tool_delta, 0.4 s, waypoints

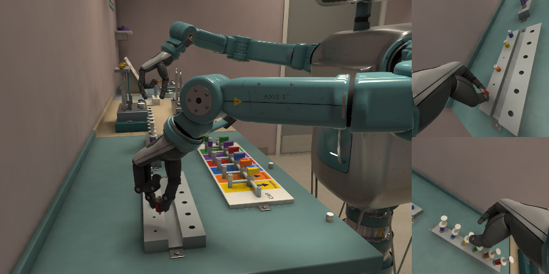R -162 141 1017, 5 97 -24, -98 0 -20, 21, tips 15 22 124, 15 72 125, 6 44 74. L -84 265 531, 0 100 0, 92 0 -40, 1, tips 15 -34 124, 16 -56 125, 6 -44 68. Base. Camera 335, 0 26 96, 100 0 0

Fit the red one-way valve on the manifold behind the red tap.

R500500500500499501501t500500500i500500500m500500500 L596487489501501500499t503474489i505524488m500500496 B500499500
